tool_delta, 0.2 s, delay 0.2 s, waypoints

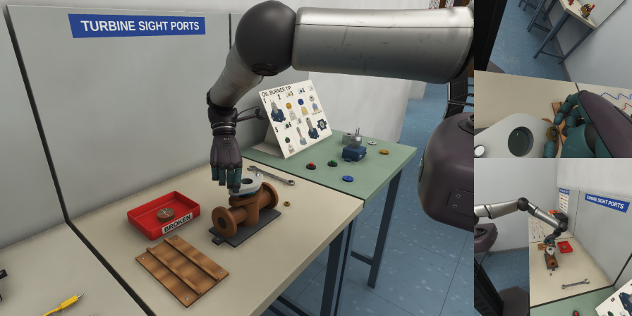R -14 373 657, -1 100 1, 14 1 -99, 14, tips 17 26 106, 18 67 107, 6 44 74, -10 40 66, -21 39 60. Base. Camera 505, -1 40 92, 100 1 0

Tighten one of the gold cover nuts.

R502502500500500380501t500499500i500500500m500500500r500500500l500500500 B500500500
